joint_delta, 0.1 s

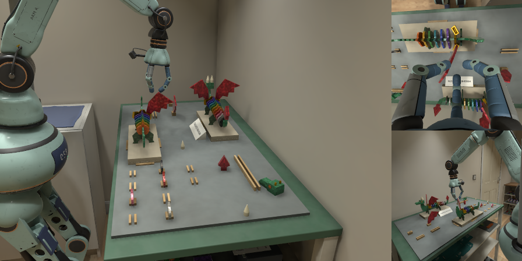R joints -16 19 103 -4 61 -44, 425 117 201, -12 -7 -99, 46 88 -12, 28, tips 0 -22 147, 19 11 147, -19 11 146. Torso joints 310. Base. Camera 449 -1036 514, 11 91 -39, 99 -11 1

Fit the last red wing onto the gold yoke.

R482526465519506582499t500500500i501501499m500500500
